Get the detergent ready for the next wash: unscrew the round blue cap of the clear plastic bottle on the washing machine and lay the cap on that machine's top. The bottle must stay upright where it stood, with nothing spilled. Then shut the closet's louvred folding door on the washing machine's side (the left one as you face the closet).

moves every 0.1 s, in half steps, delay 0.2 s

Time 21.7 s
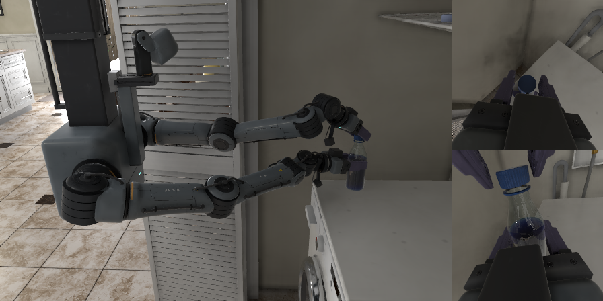C524 R610645536594514530530500405062e489633462 L610620537569560539549500413049e492614534

R497502501500484500500 L503502495500542500500
R497502501500476500500e513496461 L503502495500558500500
R499502502498472499500 L501500494500566500500
R500502500498472499500 L499500495500570500500
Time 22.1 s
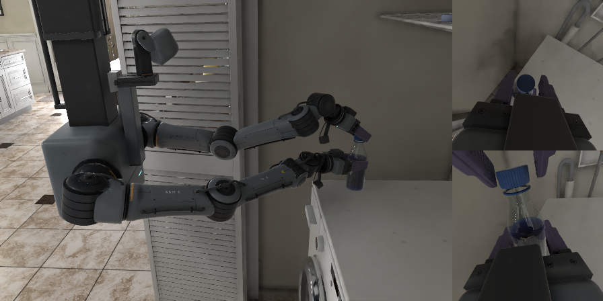C524 R610645537590514540541501409062e490633457 L610621536578560518522500403049e493628540

R499502502498472499500 L499500495500572500500
R499502502498470499500 L499500495500572500500
R498502499501470498500 L497500494498570499500
R498502499501474498500 L497500494498562499500
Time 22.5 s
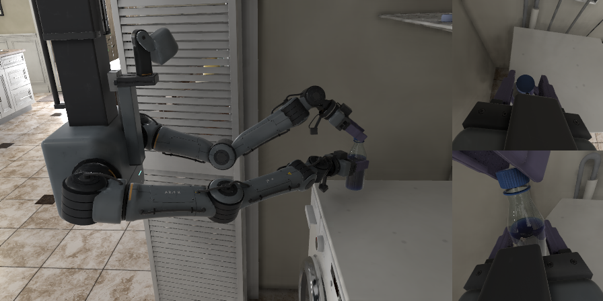C524 R610645538579514559560500420062e492630454 L610621535576561476469501405049e491633539

R499502502498480499500 L497500494500550500460
R499502502498488499500 L496498495500530500460
L497500498497510501460
hold
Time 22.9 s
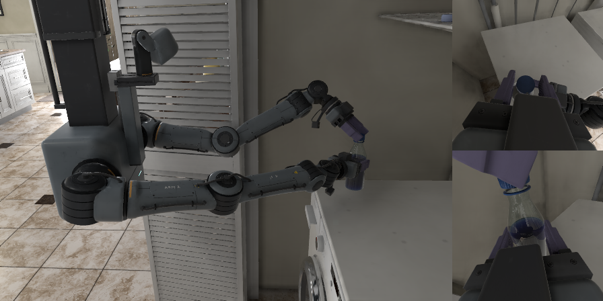C524 R609645538569514571571500430062e491626458 L609620534562560450437501423049e494623543

hold
R501502498 L499500497502500501463
R501502498497502501500 L500502500502496501500
R501502498497508501500 L502502501500482500500
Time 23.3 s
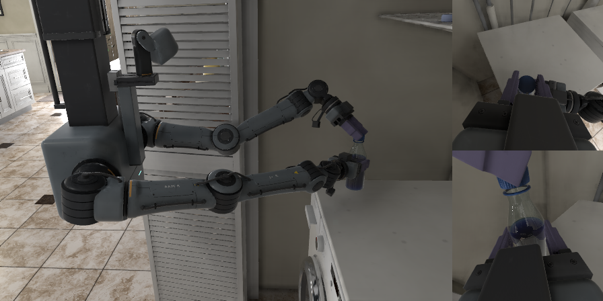C524 R609644538569513571572500430062e491626458 L609620533562560449436500423034e494623543

R501502498497514501500 L501502503500466500500
R501502498500520500500 L501502503502452501500
R501502498500522500500 L501500505502444501500
R501502498497524501500 L500500507501442503500
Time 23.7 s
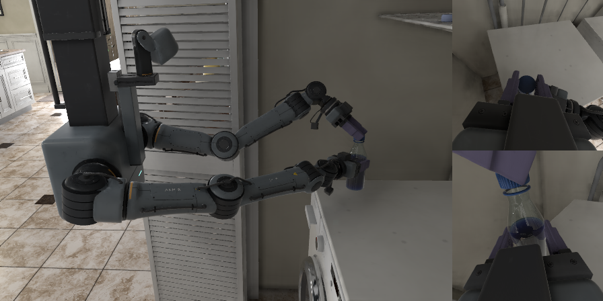C524 R610644537576513564564501423062e492630454 L610620534572560465456500410034e492631539

R501502498497524501500 L499500509501442503500e498512508
R502502497497522501500 L500500507501442503500
R502502497497522501500 L499502506501442503500
R502502497496524500500 L498502508501442503500
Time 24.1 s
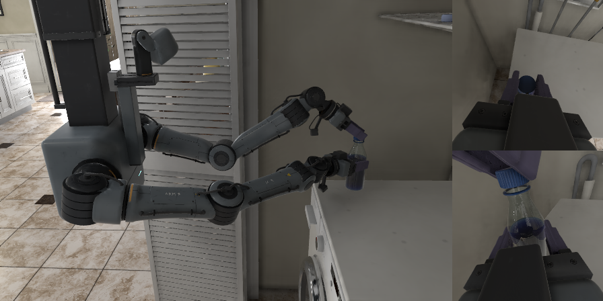C524 R610644537586513550550501413062e491633454 L610620535580560498498500400034e491635540

R501502498497524498500 L496502507501442503500
R501502498497520498500 L495502509501448503500
R501502498498516499500 L496500507502458501500
R500502500500510500500 L495496504500476500500
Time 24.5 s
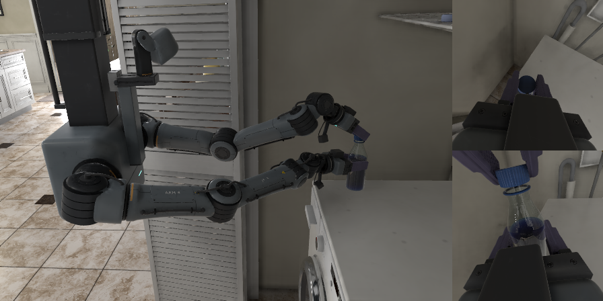C524 R610645536593514534534500406062e489633460 L610620537574560531539500408034e493621537

L496490502
L499490502500498500500
hold
hold
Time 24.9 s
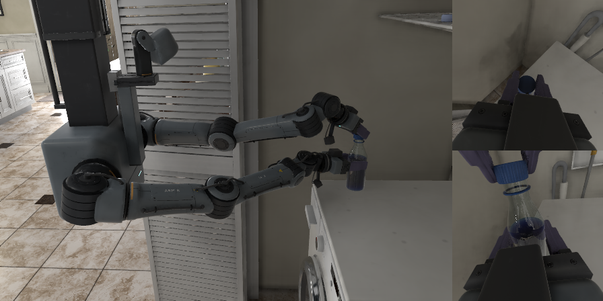C524 R610644536595514530530499405062e489633462 L610619537570560539549500413034e492613534

hold
hold
R501502503502488501500 L498494499499506502500
R500502504500474500500 L498488499499512502500
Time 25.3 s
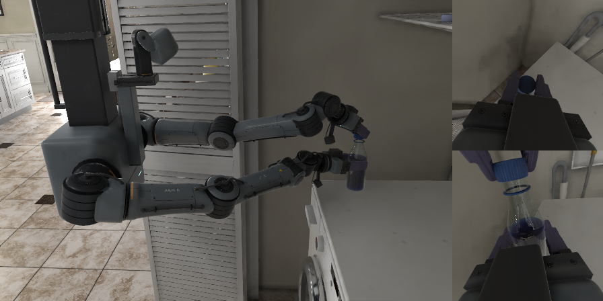C524 R610645536594514530530500405062e489633462 L610619537570560539549500413034e492613534

R498502503500460500500 L499482497500520500500
R498502503500452500532 L500480496500524500500
R496502502498454499500 L500480496500524500500
R496502502498462499500 L498482496500522500500
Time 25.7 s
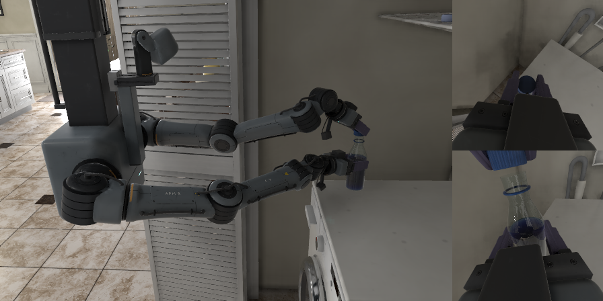C524 R610644538583514554555501416062e491632454 L610615536574560529537500407034e493618537

R497500501500478500500 L488488488500518500500
R496498502500492500500 L478492478500512500500
L472496472500508500500
R501500498 L471498471
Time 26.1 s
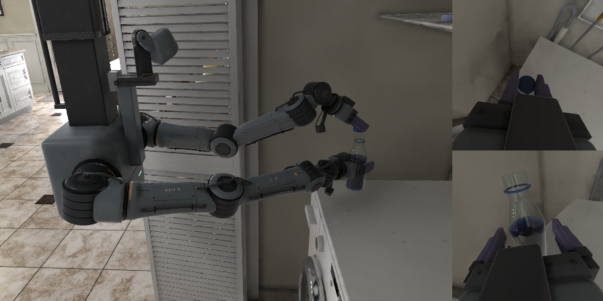C524 R609645538572514568569500427094e492628456 L607612534578560519524500403034e493624540

L472502472502504501500
R498498499 L474500473502504501500
R485498486 L476502477499504502500
R472500472e511532407 L478502478499504502500
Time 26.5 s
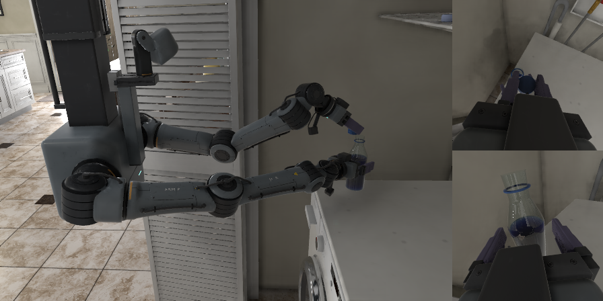C524 R609645538572514568569500427094e492628455 L601612528578560516520501402034e493628540

R462500459e506532395 L479504476500504500500
R447496448e497530382 L480508479500504500500
R434496438e488530375 L481514482500504500500
R430494422500506500500e478528376 L481522482500504500500
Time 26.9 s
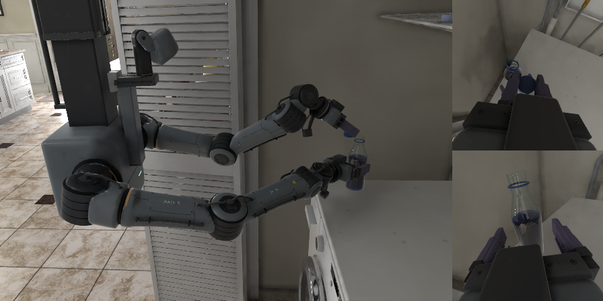C524 R601644529572514568568500427094e493636432 L596613523579560514517500401034e492632541

R435492401499516502500e468524377 L481536482
R440490386498522503500e461518384 L487554487
R446488380498526503500e456508393 L494570494
R446486380498530503500e453502403 L498584496
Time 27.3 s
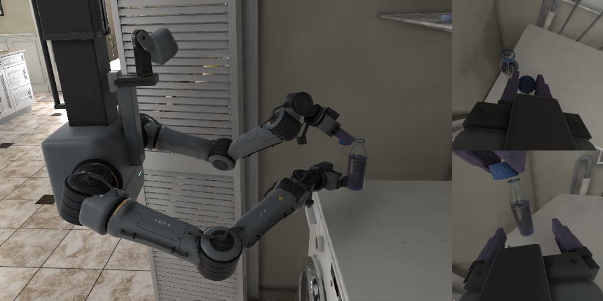C524 R586642508579516559560500420094e486641405 L592620519579560512515500401034e491639542

R446486380498530503500e449500410 L498596496
R442490382498530503500e445496416 L497602498
R437492382498530503500e440494421 L498602499
R433494386500530504500e438488424 L500594500
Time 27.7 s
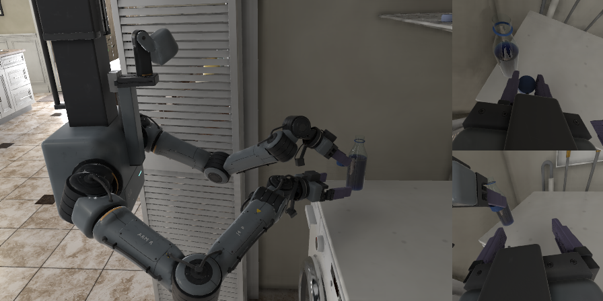C524 R574640482590519540541500409094e475641385 L592641518579560512515500401034e485653541

R429498388500528504500e435484429 L500582500
R426496389500528504500e430482433 L500566500
R425498391500528504500e429478440 L500554500
R435498406498524503500e438474452 L500542500
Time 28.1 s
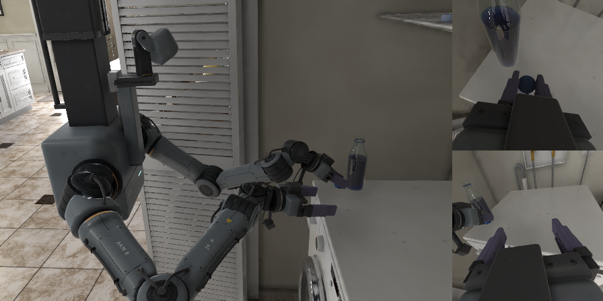C524 R557639457595522520521501402094e460638369 L592659518579560512515500401034e478663539

R450500427498520503500 L500532500
R474498454499512502500 L500520500
R492500482 L500514500
R502500497500502500500 L502506501
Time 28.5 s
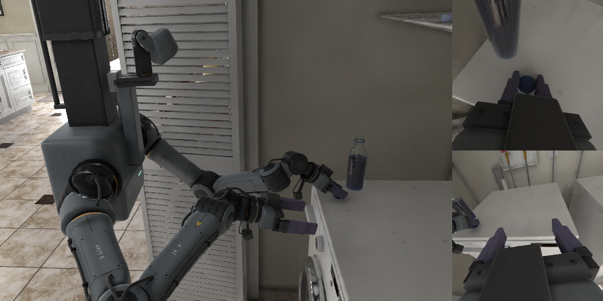C524 R546639441597524507507500400094e449633360 L592667518579560512515500401034e475667538

hold
L500502500
hold
L498502499500500500522
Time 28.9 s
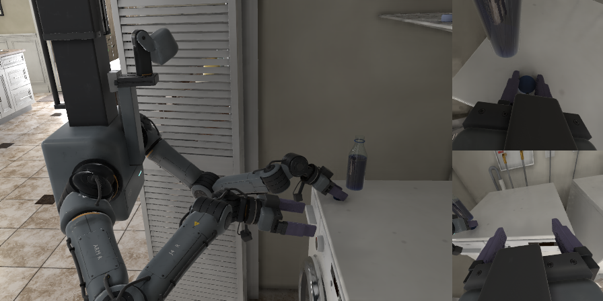C524 R546639441597524506506500400094e449633360 L592667518579560512515500401034e474667538

hold
hold
hold
hold
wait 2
